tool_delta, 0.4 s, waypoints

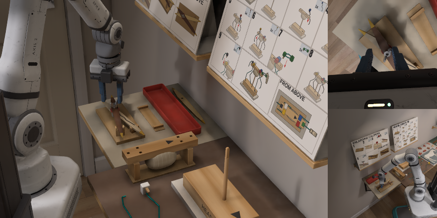R -167 874 1428, 0 100 -1, 98 0 -20, 40. Base. Camera 1802, 0 54 84, 100 1 0

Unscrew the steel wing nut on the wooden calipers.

R505498500500500500471 B500500500
